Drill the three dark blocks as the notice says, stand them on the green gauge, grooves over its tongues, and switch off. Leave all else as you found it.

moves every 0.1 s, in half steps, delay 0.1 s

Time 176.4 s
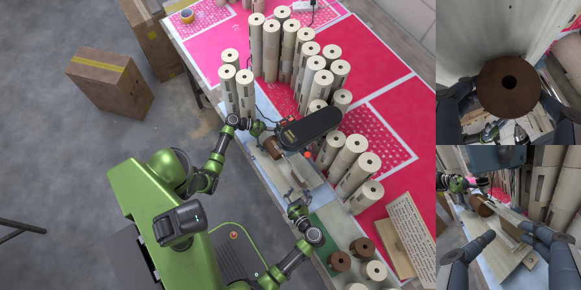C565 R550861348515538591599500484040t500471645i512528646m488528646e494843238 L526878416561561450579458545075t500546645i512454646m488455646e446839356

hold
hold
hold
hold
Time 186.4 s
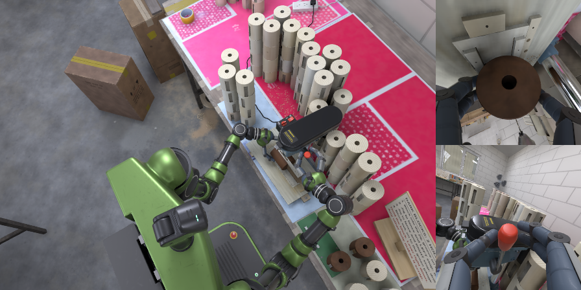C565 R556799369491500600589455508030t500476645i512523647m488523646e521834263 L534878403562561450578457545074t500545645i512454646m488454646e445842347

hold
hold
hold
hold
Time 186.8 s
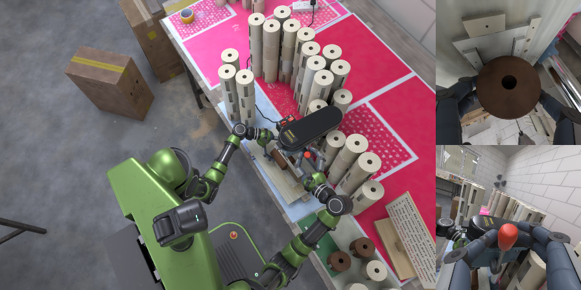C565 R556799369491500600589455508030t500476645i512523647m488523646e521834263 L534878403562561450578457545074t500545645i512454646m488454646e445842347

hold
hold
hold
hold
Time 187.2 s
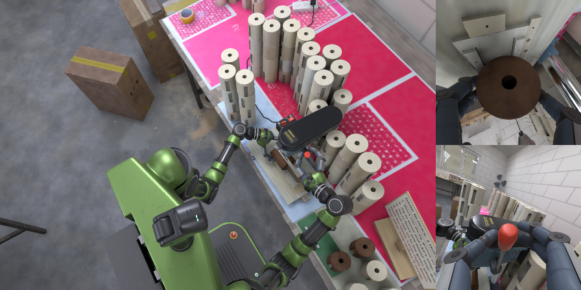C565 R556799369491500600589455508030t500476645i512523647m488523646e521834263 L534878403562561450578457545074t500545645i512454646m488454646e445842347

hold
hold
hold
hold
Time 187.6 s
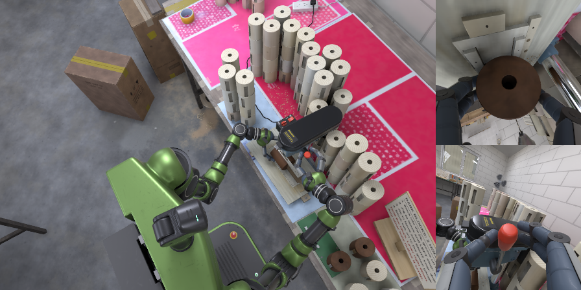C565 R556799369491500600589455508030t500476645i512523647m488523646e521834263 L534878403562561450578457545074t500545645i512454646m488454646e445842347

hold
hold
hold
hold
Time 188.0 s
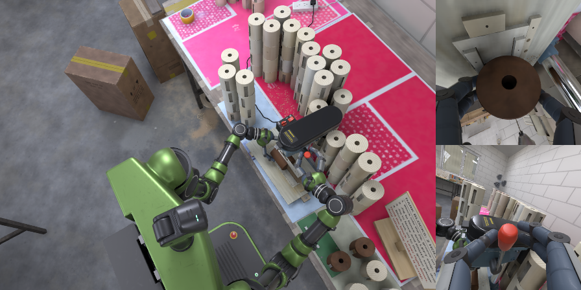C565 R556799369491500600589455508030t500476645i512523647m488523646e521834263 L534878403562561450578457545074t500545645i512454646m488454646e445842347

hold
hold
hold
hold
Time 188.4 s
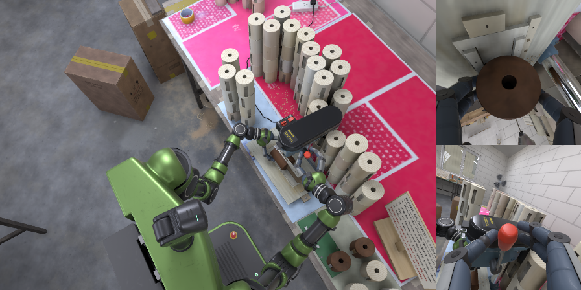C565 R556799369491500600589455508030t500476645i512523647m488523646e521834263 L534878403562561450578457545074t500545645i512454646m488454646e445842347

hold
hold
hold
hold
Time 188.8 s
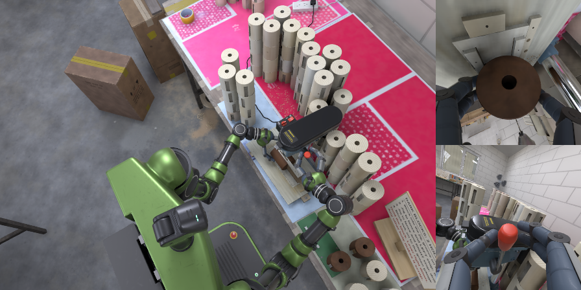C565 R556799369491500600589455508030t500476645i512523647m488523646e521834263 L534878403562561450578457545074t500545645i512454646m488454646e445842347

hold
hold
hold
hold
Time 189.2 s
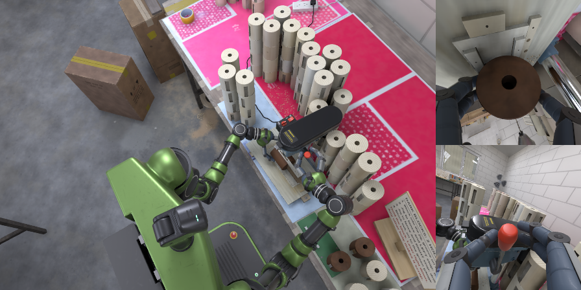C565 R556799369491500600589455508030t500476645i512523647m488523646e521834263 L534878403562561450578457545074t500545645i512454646m488454646e445842347

hold
hold
hold
hold
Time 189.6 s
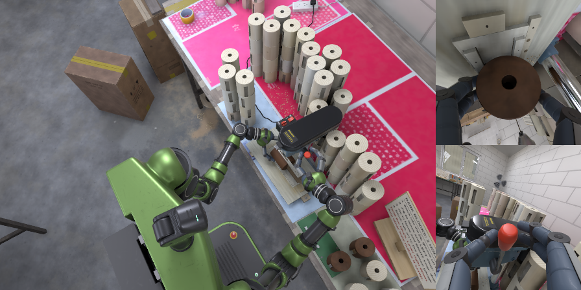C565 R556799369491500600589455508030t500476645i512523647m488523646e521834263 L534878403562561450578457545074t500545645i512454646m488454646e445842347

hold
hold
hold
hold
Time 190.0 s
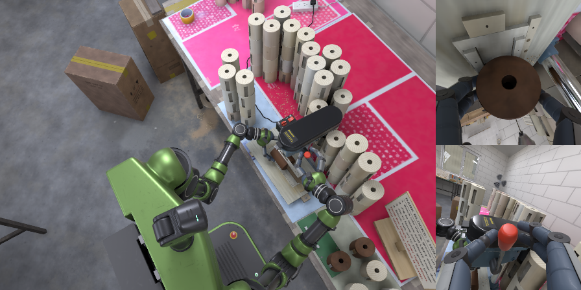C565 R556799369491500600589455508030t500476645i512523647m488523646e521834263 L534878403562561450578457545074t500545645i512454646m488454646e445842347

hold
hold
Lt500468495m500527495
hold
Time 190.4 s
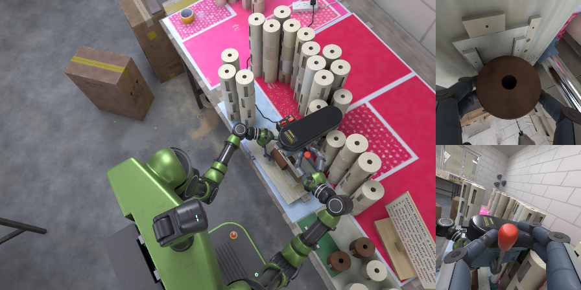C565 R556799369491500600589455508030t500476645i512523647m488523646e521834263 L534878403562561450578457545074t500545645i512454646m488454646e445842347

hold
hold
hold
hold
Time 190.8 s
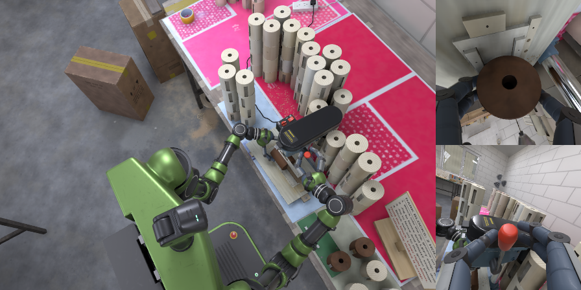C565 R556799369491500600589455508030t500476645i512523647m488523646e521834263 L534878403562561450578457545075t500546645i512454646m488455646e445842347

hold
hold
hold
hold
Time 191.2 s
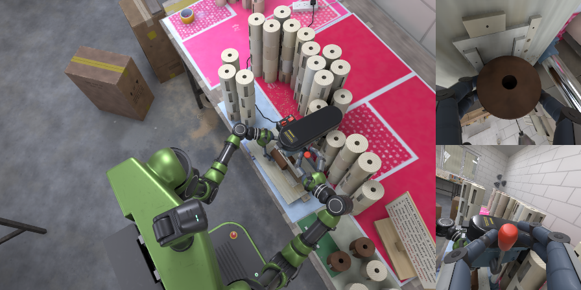C565 R556799369491500600589455508030t500476645i512523647m488523646e521834263 L534878403562561450578457545075t500546645i512454646m488455646e445842347

hold
hold
hold
hold
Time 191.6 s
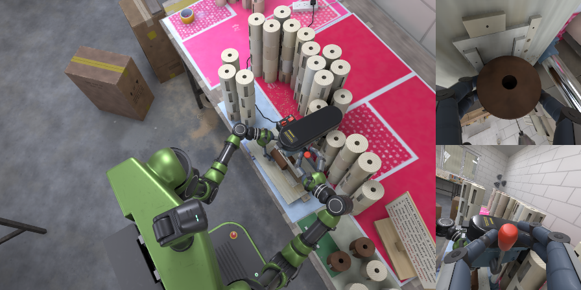C565 R556799369491500600589455508030t500476645i512523647m488523646e521834263 L534878403562561450578457545075t500546645i512454646m488455646e445842347

R486504489502500491500
R474512482504500482500
R455524473502500471500
R446530468503500464500
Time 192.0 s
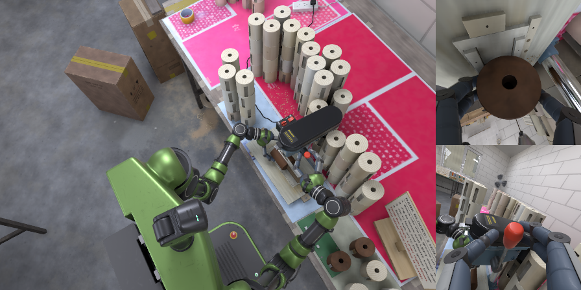C565 R553800367492500600586449507031t500476645i512524647m488523646e519835262 L534878403562561450578457545075t500546645i512454646m488455646e445842347

R439542465503500457500
R440550463505500455500i500498499
R443558465504500452500
R449564468504498452500i500497499m500499500
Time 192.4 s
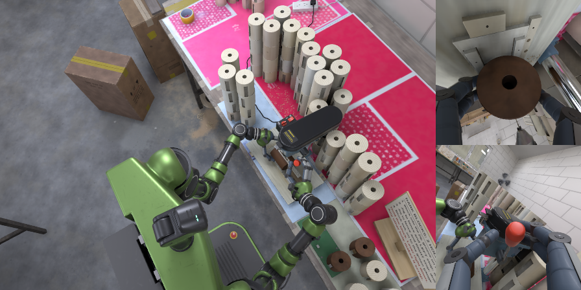C565 R543808362492500600570429505031t500476645i512524647m488524646e510839255 L534878403562561450578457545075t500546645i512454646m488455646e445842347

R454570471504498452500
R460574473503500454500
R468572480502500456500m500498500
R475570483502500458500m500497500
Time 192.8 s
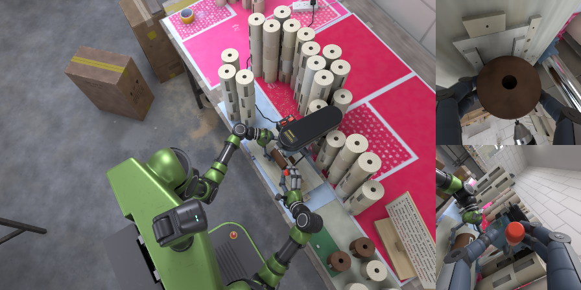C565 R536818358491499600550414504031t500476645i512523647m488525647e499843245 L534878403562561450578457545075t500546645i512454646m488455646e445842347

R483564489503500464500
R489558491502500468500m500496499
R492554494502500471500m500495499
R494556495502500471500
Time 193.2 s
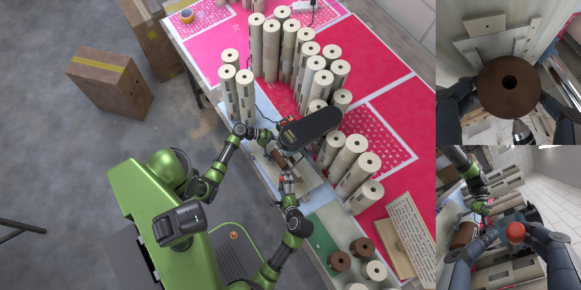C565 R533831356491500600527404502033t500476645i512524647m488528648e493843237 L534878403562561450578457545075t500546645i512454646m488455646e445842347

R497558498502500471500m500491498
R501558498501500473500i500496499m500489498
R504558501501500473500i500495499m500487497
R506556502501502473500m500486497
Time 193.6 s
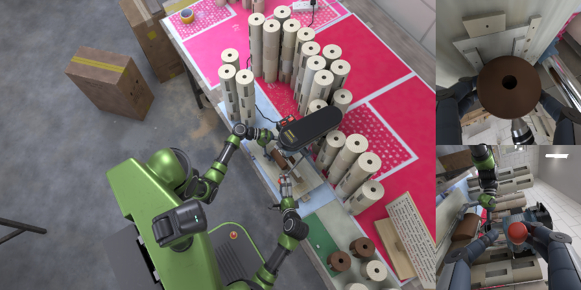C565 R532839356491499600512401500035t500476645i512525647m488530648e489843233 L534878403562561450578457545075t500546645i512454646m488455646e445842347

R508552503501502476500i500495499m500485496
R509544502500500480500m500484496
R504530501500500487500i500496499m500483496
R503518500m500482496
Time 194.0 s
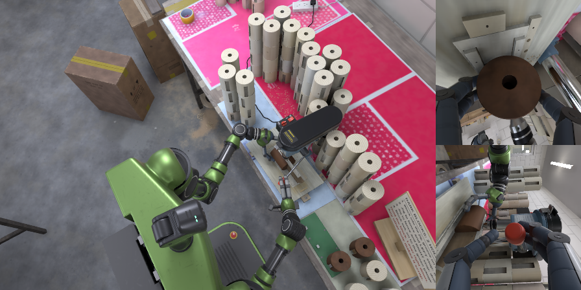C565 R534847356491499600495400499033t500476645i512523647m488529647e488843231 L534878403562561450578457545075t500546645i512454646m488455646e445842347

Rm500480495
R500508497498500503500m500478494
R498496496497500510500m500476493
R497482495495500519500i500494498m500475493
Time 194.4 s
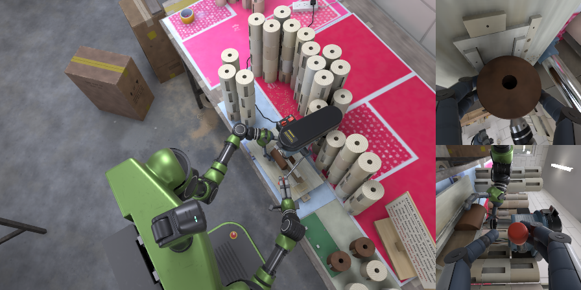C565 R534848356491499600493400498035t500476645i512524647m488531648e488843231 L534878402562561450578457545075t500546645i512454646m488455646e445842347

R492462494496500528500m500474492
R492444491496500535500
R493430492496500540500i500502501m500481493
R497420495497500543500i500504501m500489496
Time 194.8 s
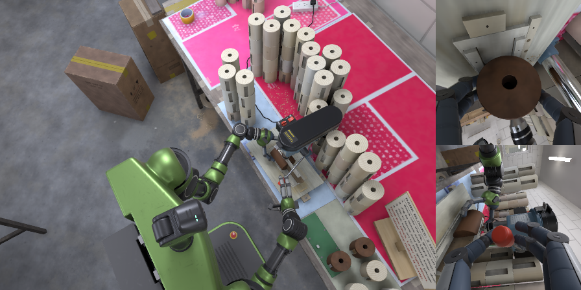C565 R532841356491500600508400501023t500475645i512519645m488513644e489843232 L534878403562561450578457545075t500546645i512454646m488455646e445842347

R503418500497500546500t500501500m500494497
R509418502497500546500m500497499
R515418507497500546500m500499500
R521420509495500545500m500502501
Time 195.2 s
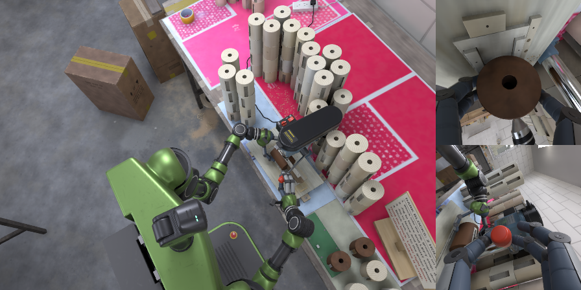C565 R533827356491500600534406503025t500475646i512523646m488511643e493843238 L534878403562561450578457545075t500546645i512454646m488455646e445842347

R527424514497500543500t500501500m500504501
R530428516497500543500m500505501
R534436519496500540500m500504501
R534444519497498536500m500504501 L501498496
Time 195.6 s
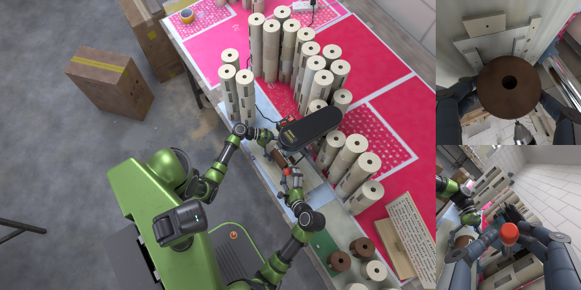C565 R538814359492500600558418505027t500476646i512523646m488518645e501842247 L534878403562561450578457545075t500546645i512454646m488455646e445842347

R529456515499498530500 L507498488
R521468512500500523500m500502500 L514498476
R512480504 L520498468
L523500465
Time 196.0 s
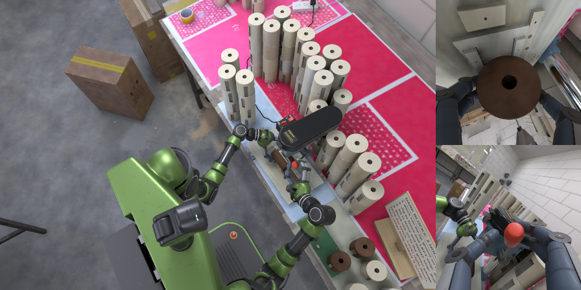C565 R543807362491500600571430506030t500476646i512523646m488523646e509840254 L536878401562561450578457545075t500546645i512454646m488455646e445842346

L522500469
L517500475
Ri500499501 L509500482
L503500487
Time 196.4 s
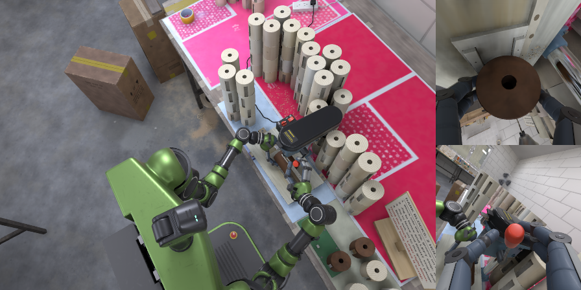C565 R543806362491500600572430506030t500476646i512524646m488523646e510839255 L538878396562561450578457545075t500545645i512454646m488454646e444842344

hold
Rm500499500
Ri500498499
hold
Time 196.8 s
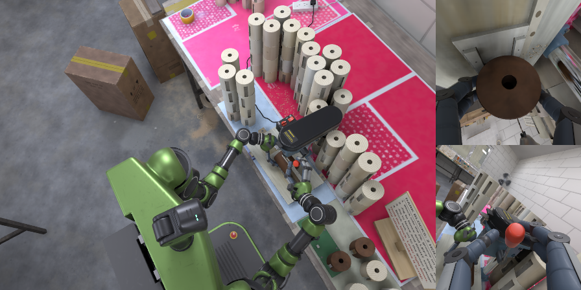C565 R544807362491500600572430506030t500476646i512524647m488523646e510840255 L539878396562561451578457545075t500546645i512454646m488454646e444842343

hold
hold
hold
hold
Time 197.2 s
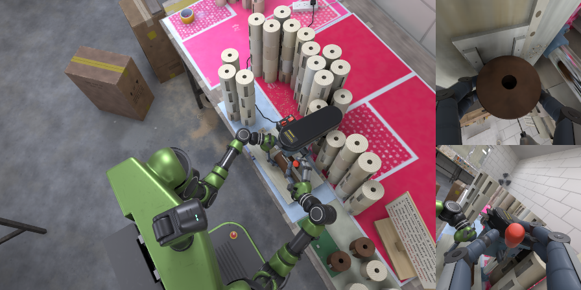C565 R544807362492500600572430506030t500476646i512523647m488523647e510840255 L538878396562561451578457545075t500546645i512454646m488454646e444842343

hold
Rm500498500
hold
Ri500498499
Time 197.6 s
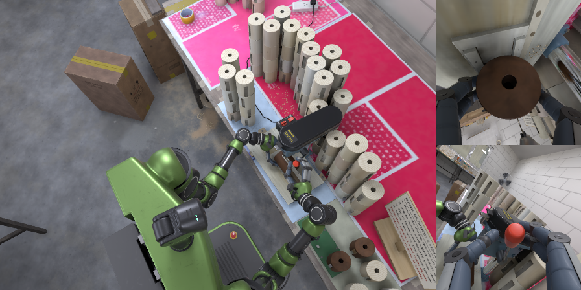C565 R544807362491500600572430506030t500476646i512523647m488523647e510840255 L538878396562561451578457545075t500546645i512454646m488455646e444842343

hold
hold
Ri500499499
hold
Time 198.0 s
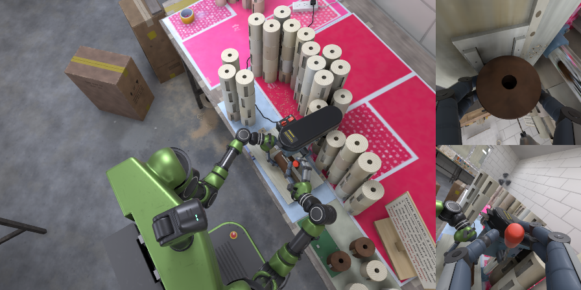C565 R544807362491500600572430506029t500476646i512523646m488523647e510840255 L538878396562561451578457545075t500546645i512454646m488455646e444842343

Rm500499500
hold
hold
Ri500499500
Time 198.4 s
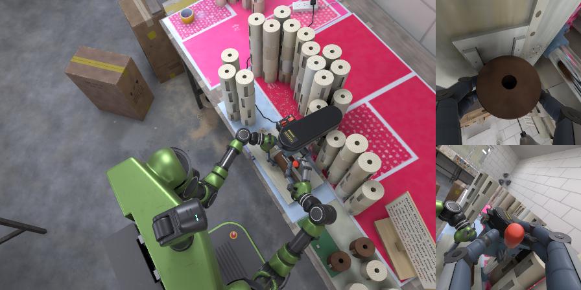C565 R544807362491500600572430506029t500476646i512523646m488523647e510840255 L538878396562561451578457545075t500546645i512454646m488455646e444842343

hold
hold
hold
hold
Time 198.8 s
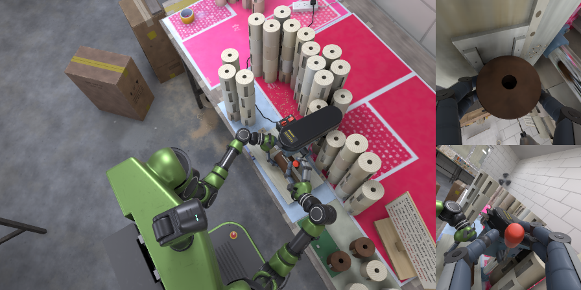C565 R544807362491500600572430506030t500476646i512523646m488523647e510840255 L538878396562561451578457545075t500546645i512454646m488455646e444842343

Rm500500499
hold
hold
hold
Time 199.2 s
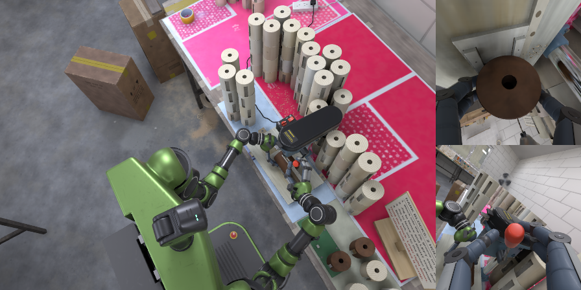C565 R544807362491500600572430506030t500476646i512523646m488523646e510840255 L538878396562561451578457545075t500546645i512454646m488455646e444842343

Rm500499500
hold
hold
hold
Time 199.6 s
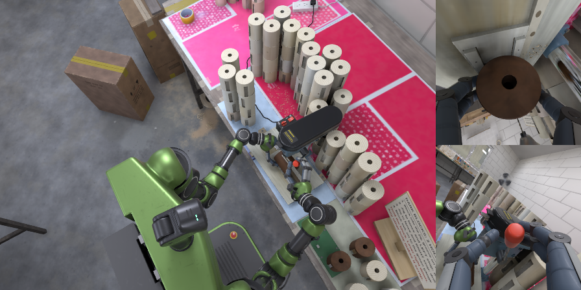C565 R544807362491500600572430506030t500476646i512523646m488523646e510840255 L538878396562561451578457545075t500546645i512454646m488455646e444842343

Ri500498500
hold
hold
hold
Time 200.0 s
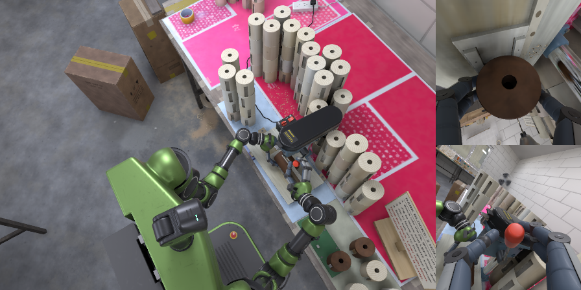C565 R544807362491500600572430506030t500476646i512523647m488523646e510840255 L538878396562561451578457545075t500546645i512454646m488455646e444842343

R490510490501500493500m500499501
R480524484502500484500
R469540478502500471500
R461552475503500464500
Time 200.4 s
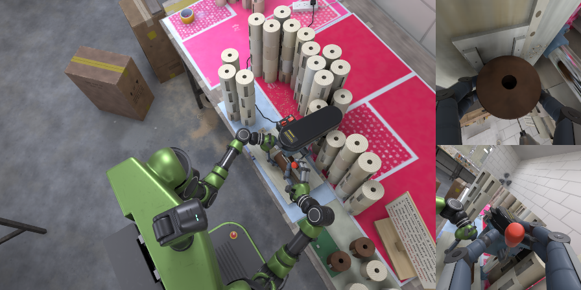C565 R542809361491500600567426506030t500476646i512523647m488523647e508840253 L538878396562561451578457545075t500546645i512454646m488455646e444842343

R460564473503500457500 L501500493
R461572475505500455500m500498499
R469572478503500457500i500499500
R476570481504500460500
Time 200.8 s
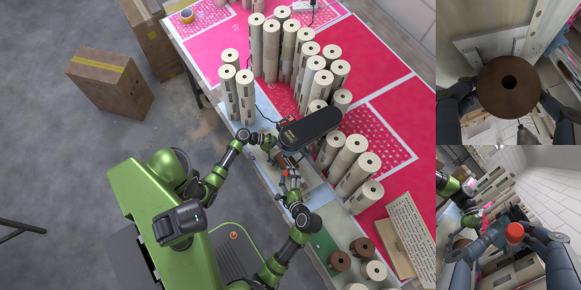C565 R535820357492500600547412504030t500476646i512522647m488524648e499843244 L538878396562561451578457545075t500546645i512454646m488455646e444842343

R484562488503500464500
R489558491502500468500i500501500m500496498
R492554494502500471500m500495498
R495556493502500471500
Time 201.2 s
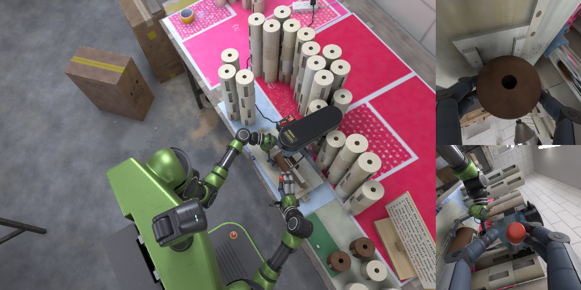C565 R532831356491499600527404502033t500476646i512524647m488528648e492843237 L538878396562561451578457545075t500546645i512454646m488455646e444842343

R498558496501500473500m500490498
R501556498501500473500i500497499m500487497
R504558501501500473500i500496499m500486497
R507556501501500473500m500484497
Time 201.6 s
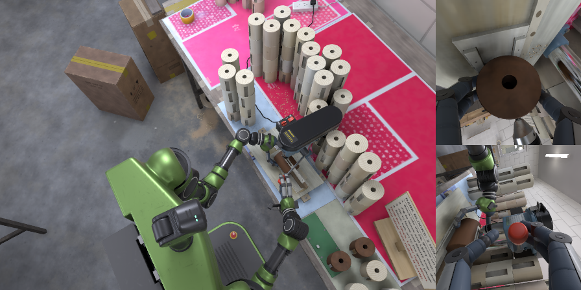C565 R532840356491499600510400500035t500476646i512525647m488530647e489843233 L538878396562561451578457545075t500546645i512454646m488455646e444842343

R509552502501500476500i500496499m500483496
R509544502500502480500i500496499m500482496
R506530499500502487500m500481495
Rm500481495
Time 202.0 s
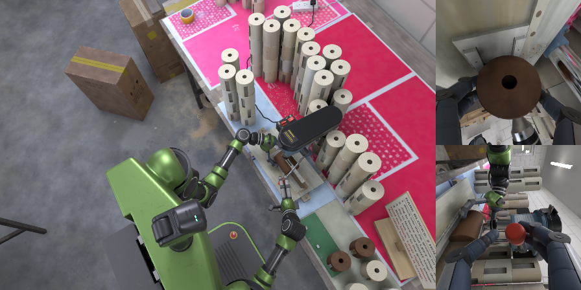C565 R533847356491499600495400499033t500476646i512523646m488530647e488843231 L538878396562561451578457545075t500546645i512454646m488455646e444842343

Rm500478494
Rm500476494
Rm500475493
Ri500495499m500473493
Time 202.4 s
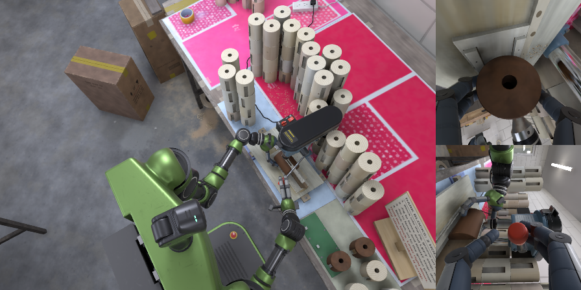C565 R534848356491499600492400498034t500476646i512524647m488531648e488843231 L538878396562561451578457545075t500546645i512454646m488455646e444842343

Rm500472492
Rm500471492
Ri500495499m500470491
R500506497497500508500i500494499m500469490
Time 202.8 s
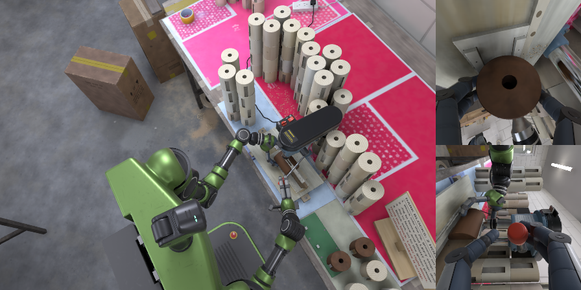C565 R534848356491499600492400498034t500476646i512524647m488530648e488843231 L538878396562561451578457545075t500546645i512454646m488455646e444842343

R497494495496500515500m500468490
R493476492495500522500m500467489
R492456491495500532500i500497499m500468489
R492440491495500539500i500501500m500472488
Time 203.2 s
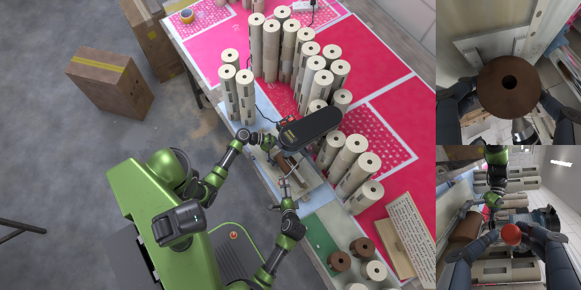C565 R533845356491500600500400500026t500476646i512519646m488520647e488843231 L538878396562561450578457545075t500546645i512454646m488455646e444842343

R495426491497500543500i500503501m500479490
R499418494497500546500i500504501m500487493
R507414498497500546500m500491494
R513416503497500546500t500503499m500494496
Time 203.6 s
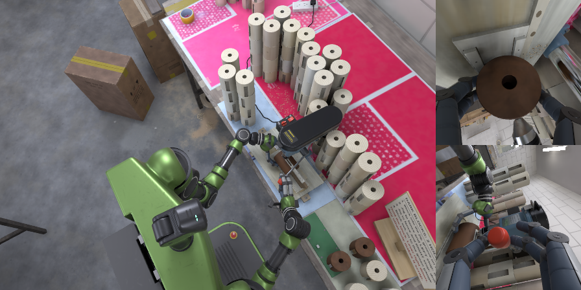C565 R532833356492500600524403502024t500473646i512522647m488508643e491843235 L538878396562561450578457545075t500546645i512454646m488455646e444842343

R519418508497500546500t500504499m500497498
R525422510497498546500m500501500
R532424515497498546500t500504499m500503501
R538428517497498546500m500505502
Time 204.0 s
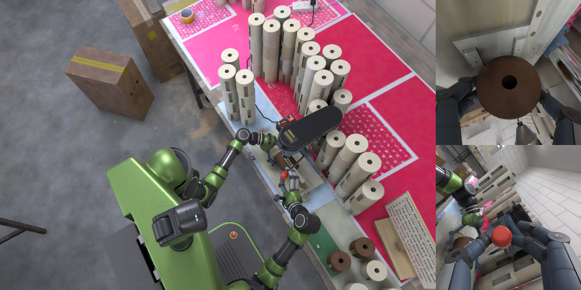C565 R536819358492500600550413504024t500476646i512522647m488510642e498843243 L538878396562561451578457545075t500546645i512454646m488455646e444842343

R542432521495500545500m500506502
R547438524497500543500t500499500m500506502 L497498500
R550442527497500543500m500505502 L489496514
R553450529497500543500t500493500i500505500m500509501 L480496532502500501500
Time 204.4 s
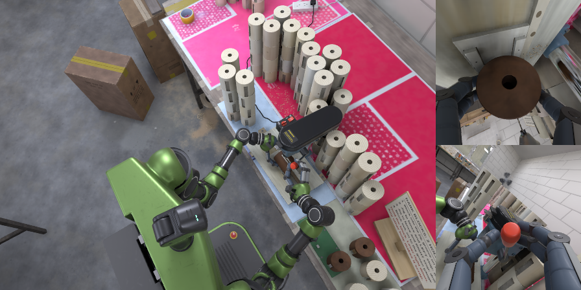C565 R544807362491500600571430506026t500477645i512522647m488519645e508840253 L538878396562561450578457545075t500546645i512454646m488455646e444842343

R552458528498500542500m500509501 L469494549
R546466526498500534500i500505499m500509500 L463492560503500502500
R538476520499500527500i500503499m500504500 L461492566503500502500
R528484504500500520500m500501500 L460492567506500502500
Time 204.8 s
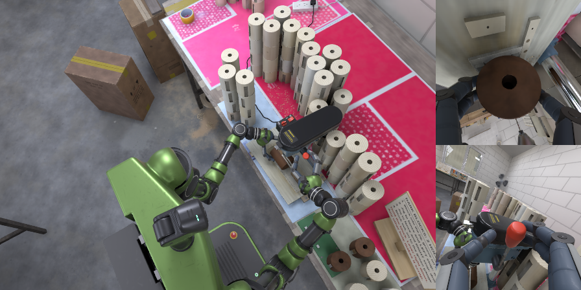C565 R553800367491500600586449508040t500471645i512529647m488528646e518836261 L533878404561562451579457544075t500546645i512454646m488455646e445842347

R518492474i500500501 L457492568506500502500
R513494444501504506500i500499500 L457492561506494502500
R514496424499510504500 L457494548503486502500
R523496416499518507500i500499500 L460494532503480502500
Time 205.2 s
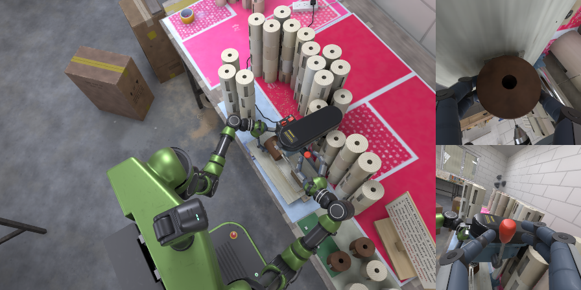C565 R556799363492500600589455507041t500471645i512529647m488528646e520835261 L526877416561564454579457544075t500546645i512454646m488455646e446840354

R533494416497528513500 L467494520503480502500
R542494421498536516500 L473486509504484501500
R545492426497540520500 L471472495503492500500
R547492427497542520500 L461460485508502499500
